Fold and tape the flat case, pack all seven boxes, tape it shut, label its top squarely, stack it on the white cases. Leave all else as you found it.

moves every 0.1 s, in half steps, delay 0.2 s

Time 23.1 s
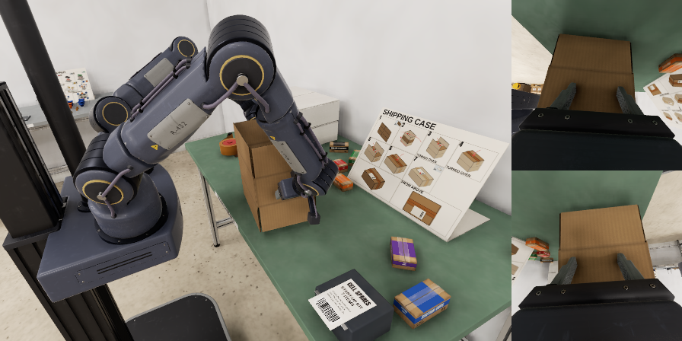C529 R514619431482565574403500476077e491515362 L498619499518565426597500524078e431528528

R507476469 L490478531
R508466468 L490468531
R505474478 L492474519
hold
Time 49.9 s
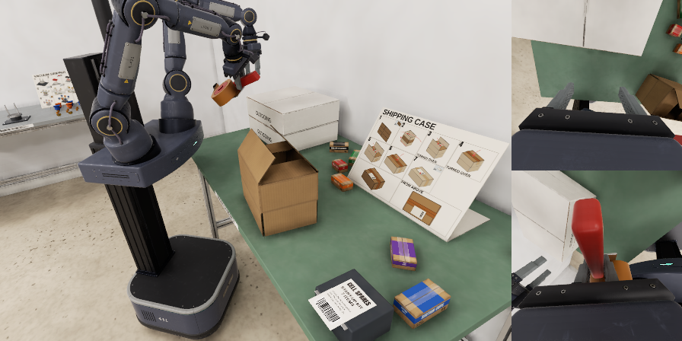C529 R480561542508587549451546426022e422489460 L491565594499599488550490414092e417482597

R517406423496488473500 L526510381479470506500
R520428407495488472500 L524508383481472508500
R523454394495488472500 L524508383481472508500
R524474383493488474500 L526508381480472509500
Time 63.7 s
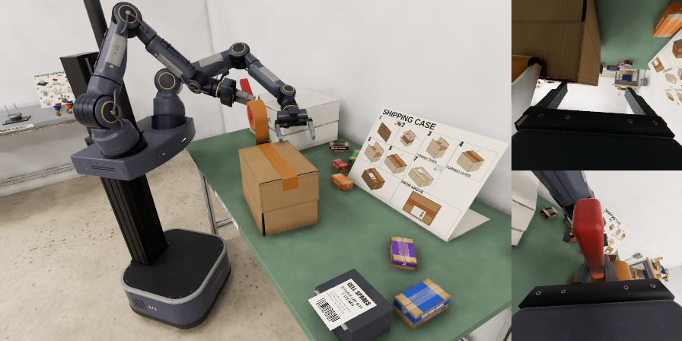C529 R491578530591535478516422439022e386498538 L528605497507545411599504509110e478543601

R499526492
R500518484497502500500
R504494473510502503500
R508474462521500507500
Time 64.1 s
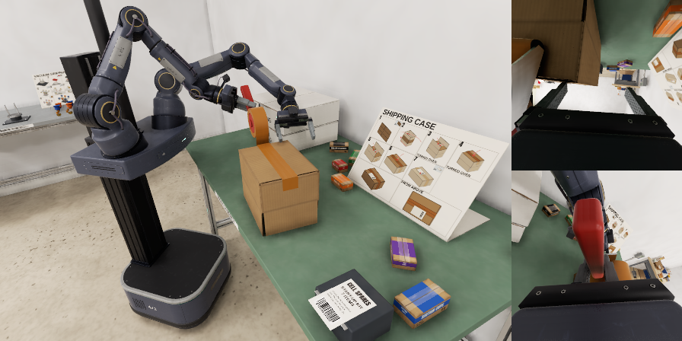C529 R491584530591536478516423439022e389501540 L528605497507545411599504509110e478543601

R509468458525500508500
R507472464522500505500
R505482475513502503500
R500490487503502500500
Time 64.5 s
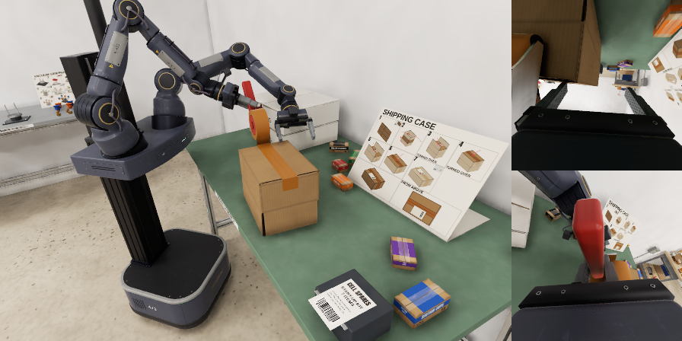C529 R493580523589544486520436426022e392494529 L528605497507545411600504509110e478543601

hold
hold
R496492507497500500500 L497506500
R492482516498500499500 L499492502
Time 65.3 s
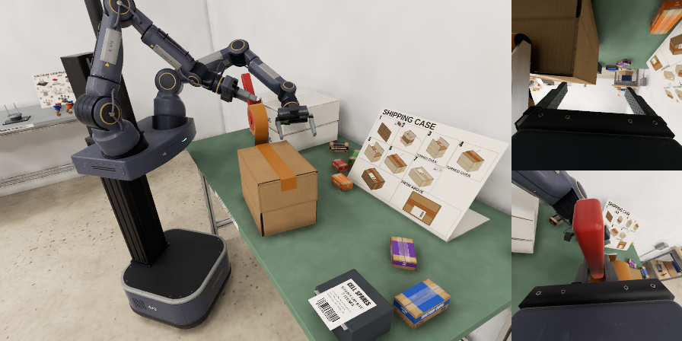C529 R492572524587547488521442421022e388489524 L529601497508546412600501509110e477540601

R481418482508498499500 L534462518
R488440490508500499500 L524474512
R504472514510498500500e499492479 L512486505
R518500544517494501500e519508515
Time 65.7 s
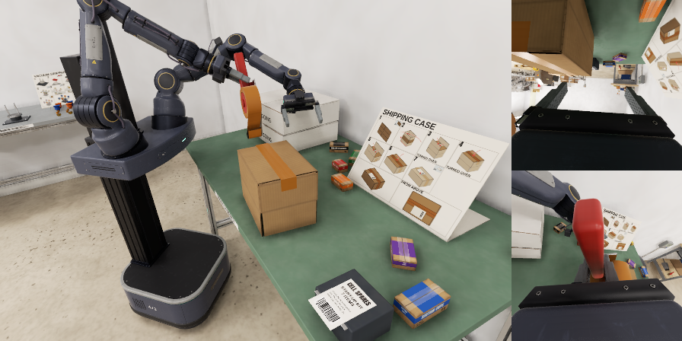C529 R487554522587549493522449417022e372482515 L536591501508547412600500509110e475534599

R527526577527492504500e538520539
R531542598536492509500e554524535
R526554604540492518500e574518501 L497498500
R518566601542492524500e594516468
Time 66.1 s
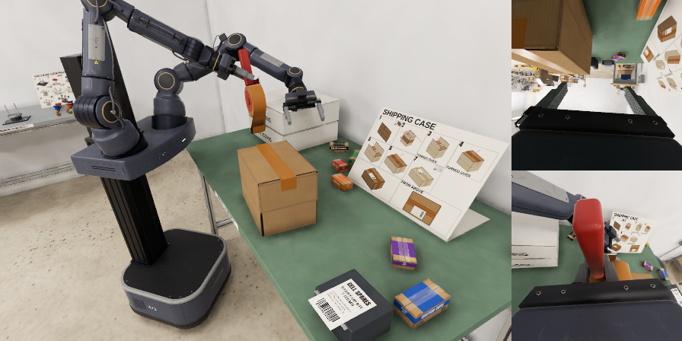C529 R492557534585552505527465410022e376484518 L537591501508547412600500509110e475534599

R509572593541496529500e607520443
R501578589539500535500e619532432
R492582582537502541500e624546426
R483584574537504546500e620562430
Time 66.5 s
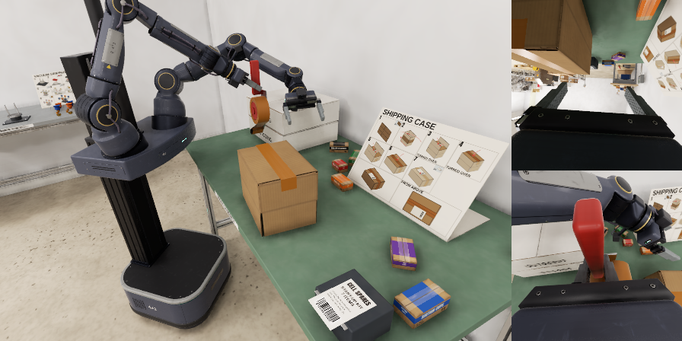C529 R497573555574563526533500406022e394488514 L537591502508547412600500509110e475534599

R474592569536510553500
R466596563533514558500
R458602557530520564500
R453600547525526570500
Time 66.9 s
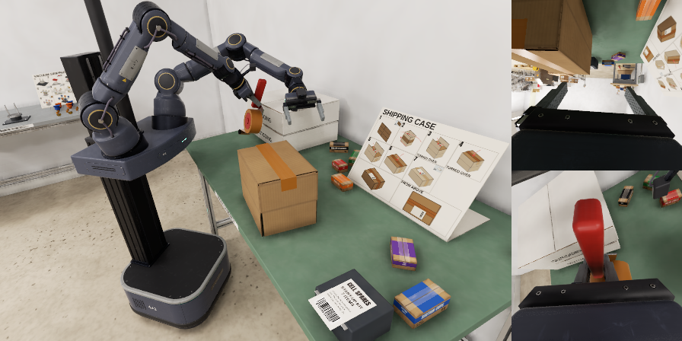C529 R494592571550577541520535409022e419500500 L537591502508547412600500509110e475533599

R447598536520530576500
R444592527514534577500e565634471
R444586514509538574500e554638472
R449578502503542575500e537626484
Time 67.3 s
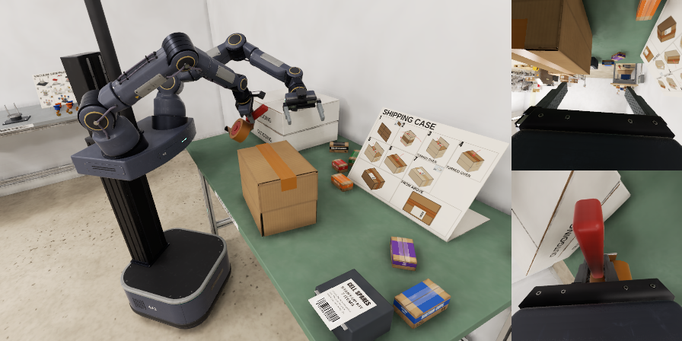C529 R485614581516586548479550416022e437523494 L537590502508547412600500509110e475533599

R451568493496544574500e522610495
R455562486490544572500e513598500
R466564482487538559500
R476570482489530545500
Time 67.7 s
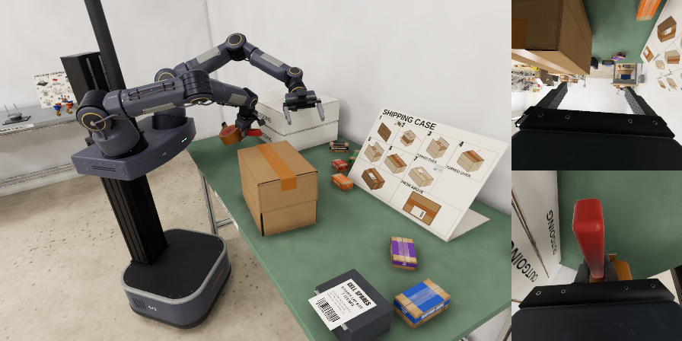C529 R475631581483586548432525431022e446550490 L537591502508547412600500509110e475533599

R485568487493518528500
R492558494498508512500
R497538497
R498520499
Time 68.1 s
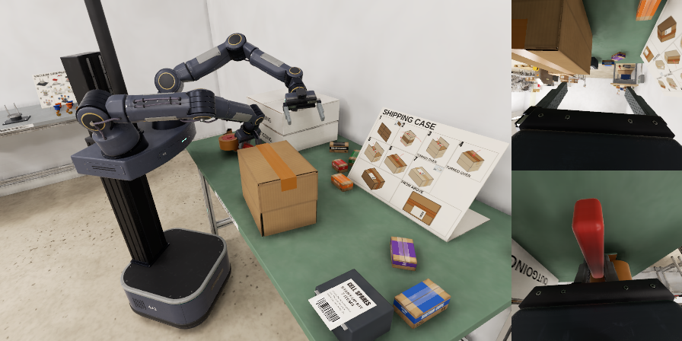C529 R471646578468582547416499445022e446565493 L537591502508547412600500509110e475533599

R498508499
R496506499502500501539
R496504499502500501500
hold
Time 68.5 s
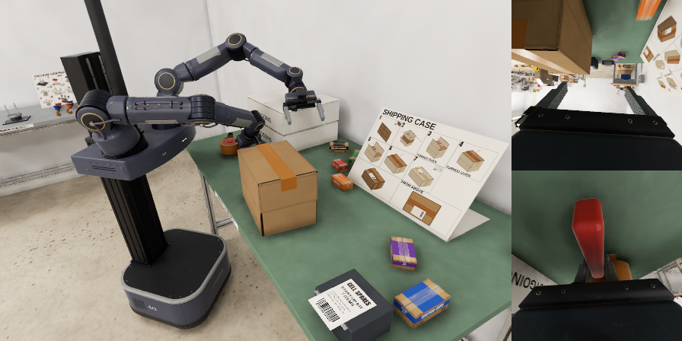C529 R471651578468582548416499446022e446569494 L537590502508547412600500509110e475533599

hold
hold
hold
hold
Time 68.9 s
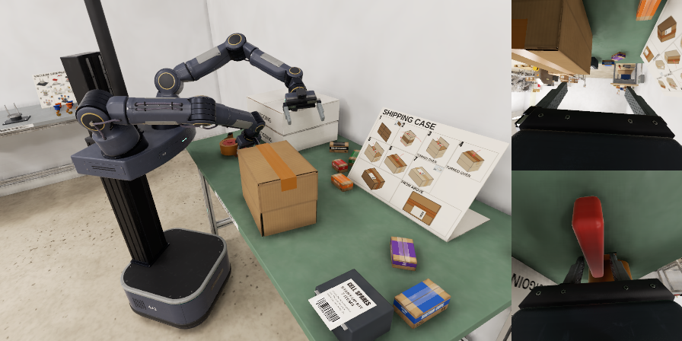C529 R470651578468581548416499445055e446571493 L537591502508547412600500509110e475533599

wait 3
L495498496
hold
L495498496
hold
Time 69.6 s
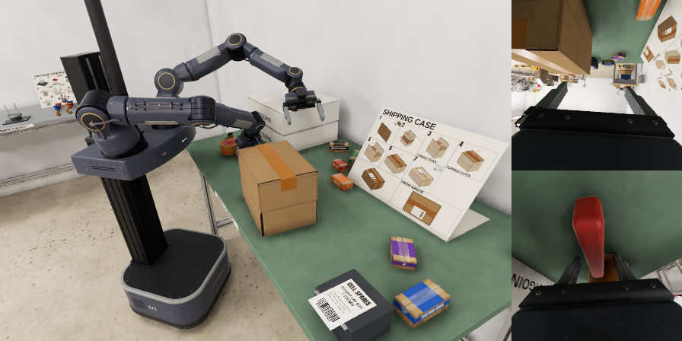C529 R471652578468582548416499445061e446570494 L536591501508547412600500509110e475533599

hold
R500486497
R501470496
R501452493
R502438491
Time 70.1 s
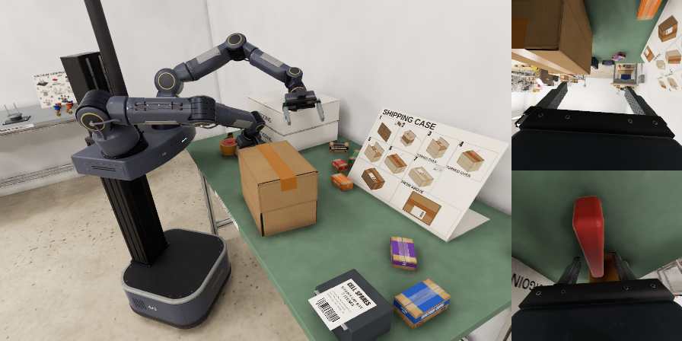C529 R471651578468582548416499445061e446570493 L536591501508547412600500509110e475533599

R505420488e503466477
R505410488e501456477
R502422491e498456483
R497442487e498468483
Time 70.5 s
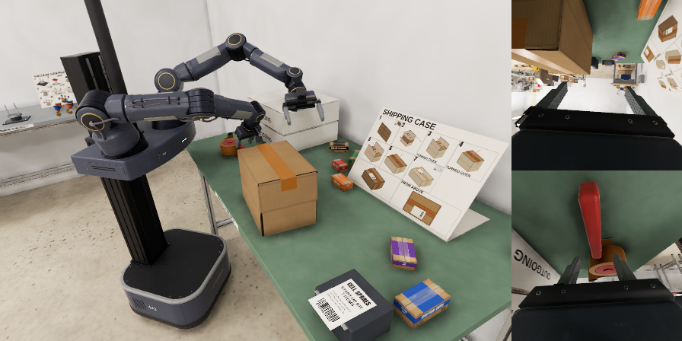C529 R472638577468582548416499445061e447562489 L536591501508547412600500509110e475533599

R487464450
R474476409
R468482388
R465484385 L494498501500500500460
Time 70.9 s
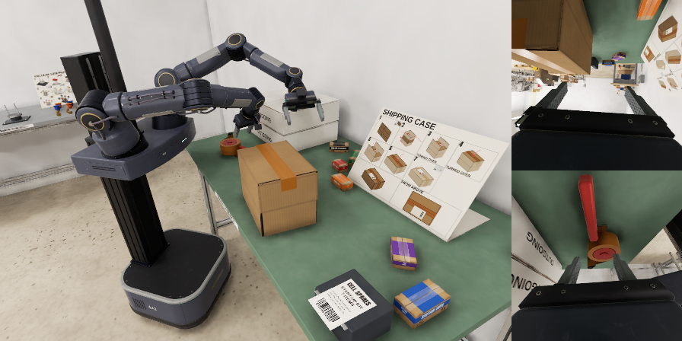C529 R471625571468582548416499445061e446554482 L536591501508547412600500509110e475534599

R465486388e466472400 L479500513503502500460
R464486387 L459500531506506499460
R465484388 L434502549508510499500
R470486392498500499500 L415504562511514499465e466464557
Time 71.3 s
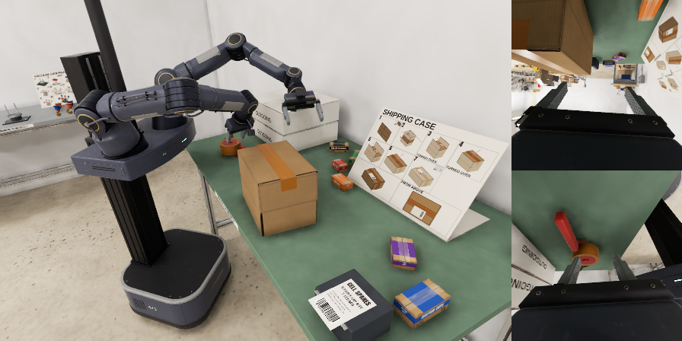C529 R465622547468582548416499446061e440548459 L535591502507548412600500509110e475532600

R490494421490508490500 L407506569511516499500e460462558
R512500448482518475505 L405506572511516499500e454458553
R531496450474530456500 L405506572510516500500e452458546
R539484437473540441500 L405506572512516502500e450460542
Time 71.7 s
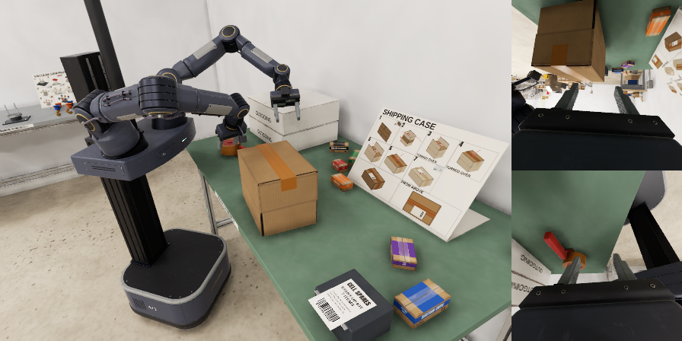C529 R459619526472584547415501448061e430541442 L519592515501554416600499500066e467524612

R532462433488542439500 L412504565510514500500
R523446441504538441500 L419504560510514500500
R515428450526534449500 L428504552509514502500
R510408466552528462500 L442504542507512501500
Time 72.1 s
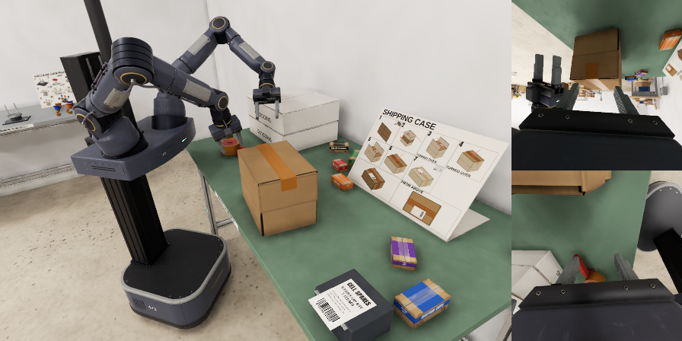C529 R466616514517592534409528470066e418518441 L500594530492560420599499490066e456515622

R508426475555518478500 L463502526
R511452478539510491500 L482500509
R517468480527504499500e459628380
R518470478522502502500
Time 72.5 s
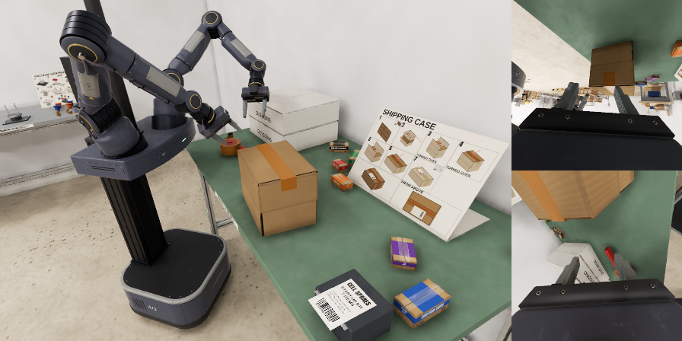C529 R469600506549571550418557501066e398507434 L488594539487564424598499482066e449510625

R513472477522500502500
R510474482522500502500
R510476482522500502500
R515478463524500509500
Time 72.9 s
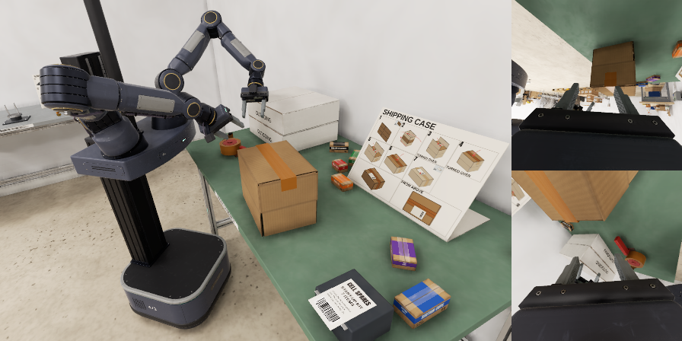C529 R472594501550562561417555512066e390531414 L488595539486564424598500482066e448510625

R521482427527496520500
R519490399524492530500
R508504387518492538500
R495514387507494542500
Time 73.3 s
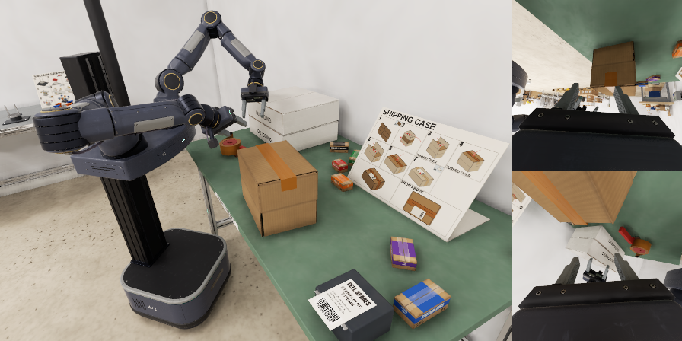C529 R475589492545554571413546521066e384553406 L488595540486564424598500482066e448510625

R485522389498496543500
R480522398494496542500
R481516419492498535500
R485510452494500523500
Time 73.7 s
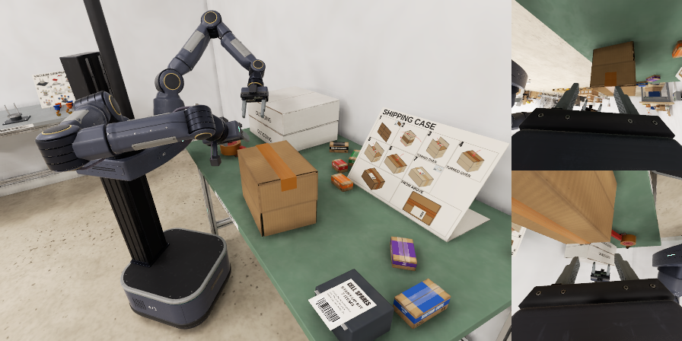C529 R475592468526558577403517519066e383559406 L488595539486564424598500482066e448510625

R491504480
R498500496497500503500
R499498502
R499500502
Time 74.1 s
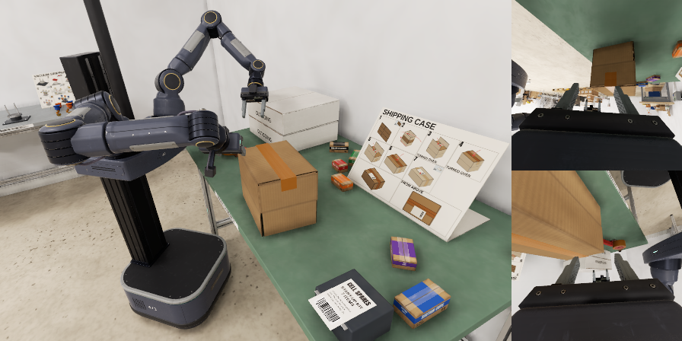C529 R472594456514564576402500519066e385556407 L488595539486564424598500482066e448510625

hold
hold
R500500503 L500498503
hold
hold
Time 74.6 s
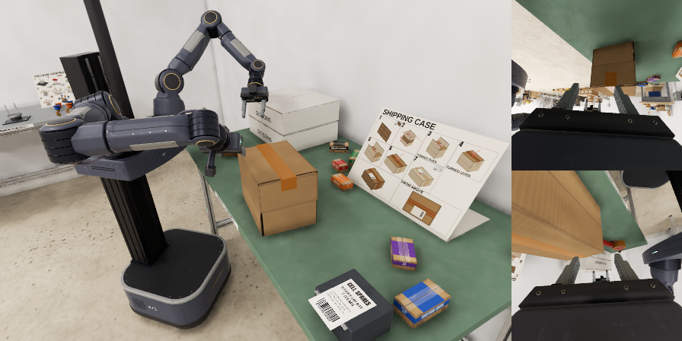C529 R472595456514564575402500518066e386556407 L488595539486564424598500482066e448510625

hold
hold
B502495504
B505486511
B509475519
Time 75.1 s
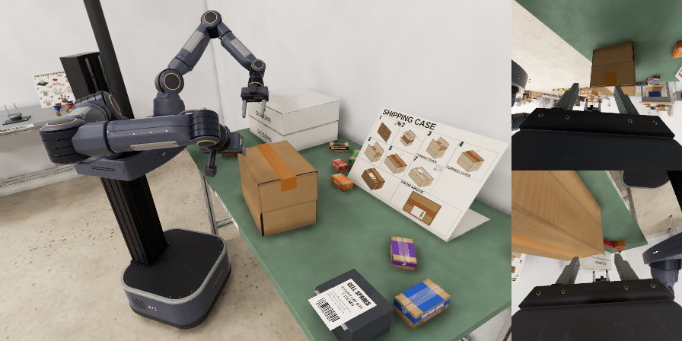C529 R473595456514564575402500518066e386556407 L488594540486564424598500482066e448510625

B513466526
B516457533
B519450539
B522445544
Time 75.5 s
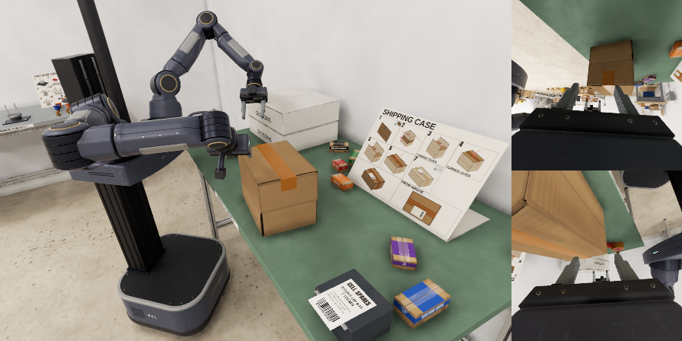C529 R478595450509564576401500512066e393556398 L488594535491564423599500489066e444510619

R497498500 B524440548
L498500499 B525438549
B525436550
B525436550
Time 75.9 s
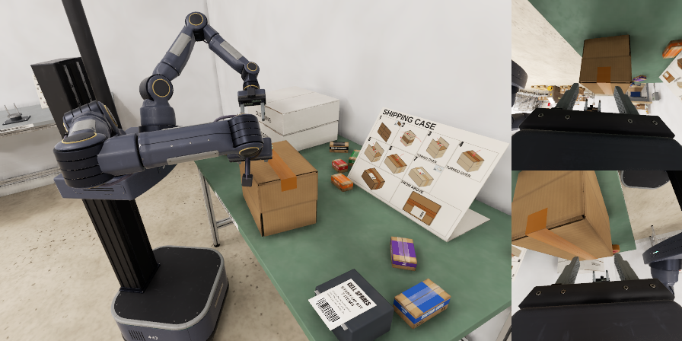C529 R490595440499564577400500499066e412556378 L489595525501564423600500502066e434510604

B524440548
B523444545
B520451538
B516458533
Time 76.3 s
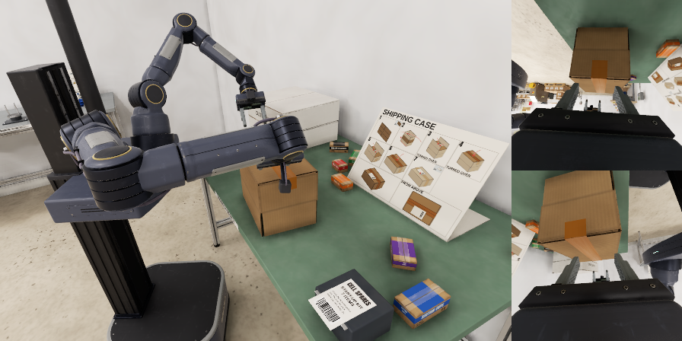C529 R505595430488564576401500484066e437556357 L491595514513564424599500517066e426510584

B513465528
B509475519
B506485511
hold
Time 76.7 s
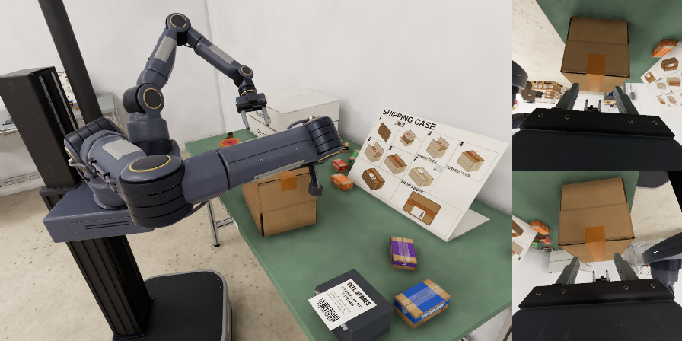C529 R515595425481564574403500475066e456556345 L493595508520564426597500526066e421510570

hold
hold
hold
hold
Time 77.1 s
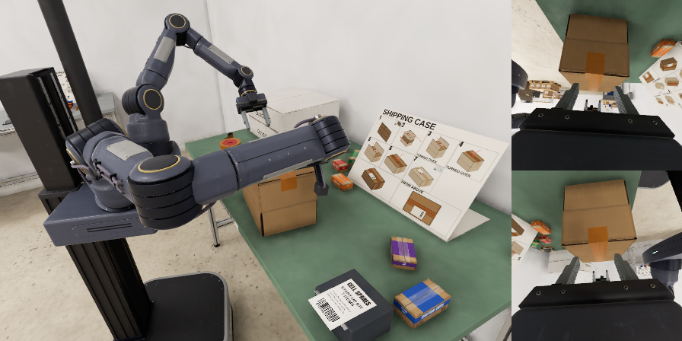C529 R516594426480564574404500474066e460556343 L494595508521564426596500527066e421510567

hold
hold
R524512493488514495500 L498530499
R554528482476528491500 L497562497
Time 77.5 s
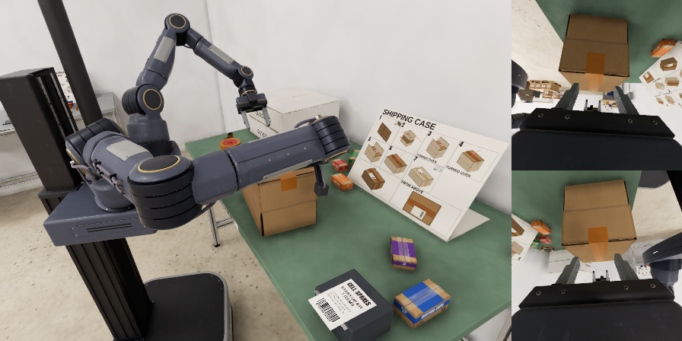C529 R516595425480564574404500474066e460556343 L494595507521564426596500527066e421510567

R586536468466544482500 L497574497
R610536451459556474500 L497568497502502501500
R625520437460560464500 L497544497
R628500430465558458500
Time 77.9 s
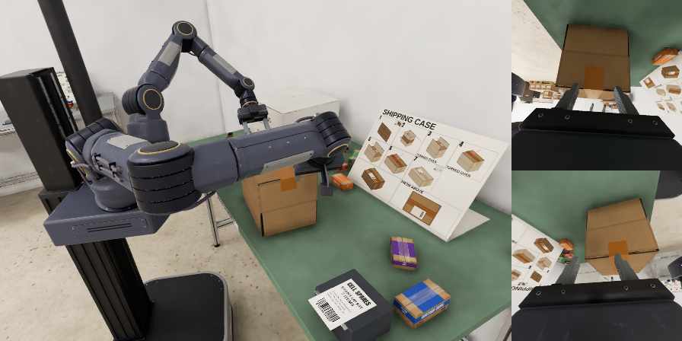C529 R530601420503578562400506497066e460551344 L494607507520564426596500527066e425517570

R621472432474550453500
R619450435481542445500
R611426447488532439500
R602408465495522434500
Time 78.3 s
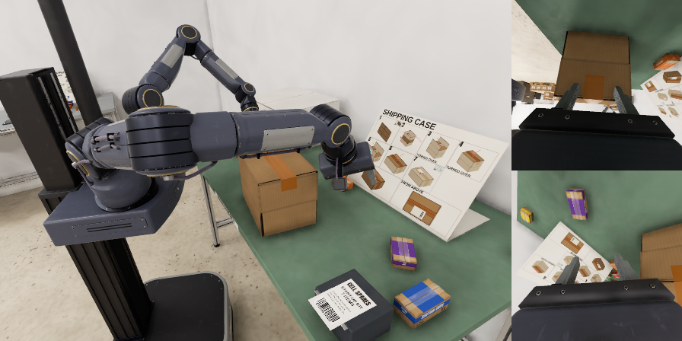C529 R557600406547582533413538530066e461538349 L494611507520564426597500526066e428520571

R581392505506500430500
R554396542515480435500
R518436551516472459500
R489480545511472483500
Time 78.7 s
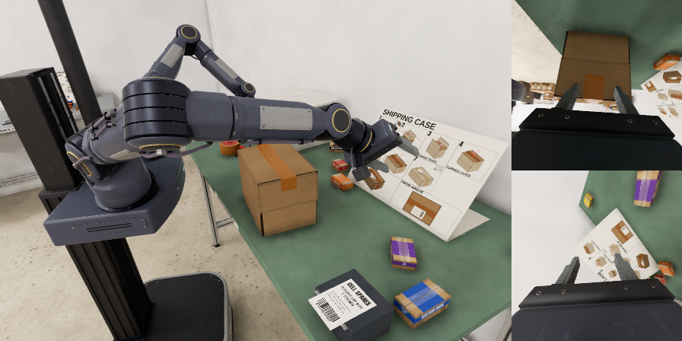C529 R577580403582550528442573537066e461530352 L494611507520564426597500526066e428520571

R475500539509474495500
R473502542510474498500
R473502542508474499500
R459518547509468505500
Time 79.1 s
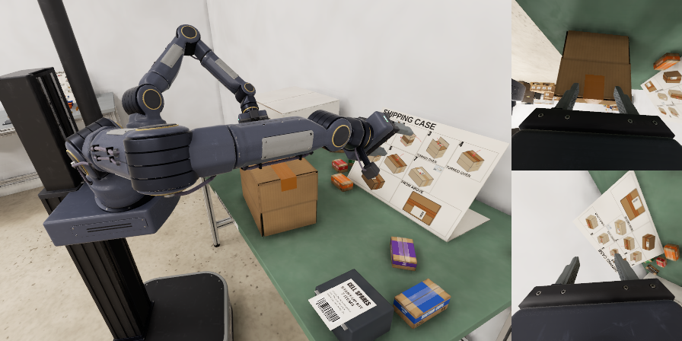C529 R575576412580537548445577532066e460544346 L494611507520565426597500526066e428520571

R429544558510458519500
R403564558507452532500
R390574549502452541500
R386578531497456547500
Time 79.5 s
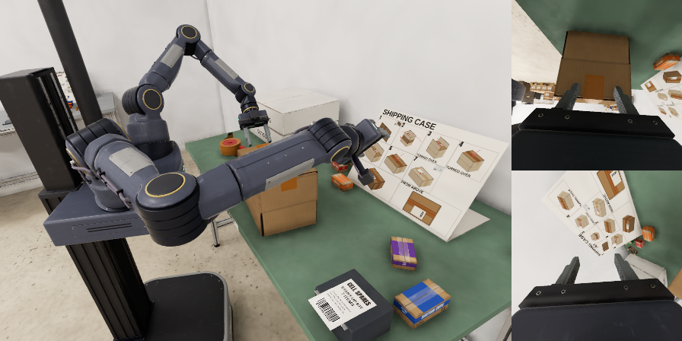C529 R561584425556541572428567518066e460568344 L494611507520565426597500526066e428520571

R378580516494458552500
R375576501490462556500
R373570484484466560500
R385558473481474557500
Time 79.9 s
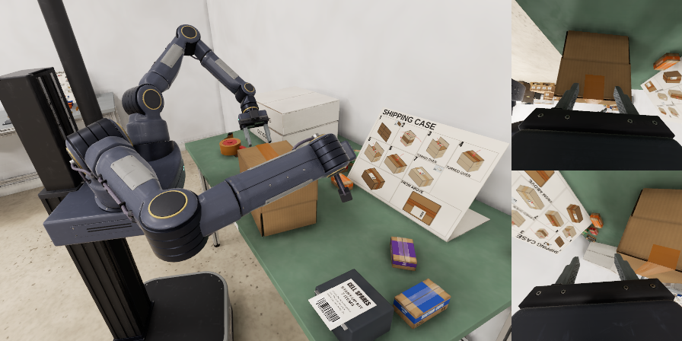C529 R536601429514556582407536491066e459572343 L494611507520564426597500526066e428520571

R406544472482480547500
R440526479487486531500
R471512489492492516500
R491504495
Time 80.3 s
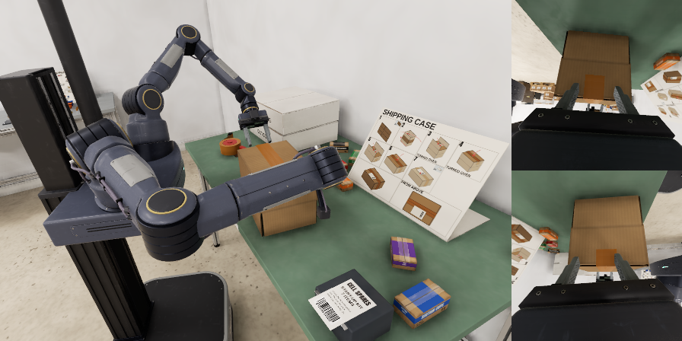C529 R518610425484563576403505476066e459570343 L494611507520564426597500526066e428520571

hold
hold
R495518506 L499516489
R493536512 L499536476500498500500
